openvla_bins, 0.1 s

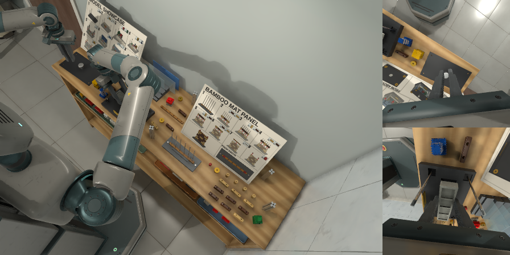R -343 -146 1248, 23 65 72, 64 -66 39, 46. L -610 -349 1241, -8 45 89, -100 -4 -7, 14. Base. Camera 1141, 9 -44 -89

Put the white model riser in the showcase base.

127 130 130 128 128 128 81 128 128 128 128 128 128 27 128 128 128
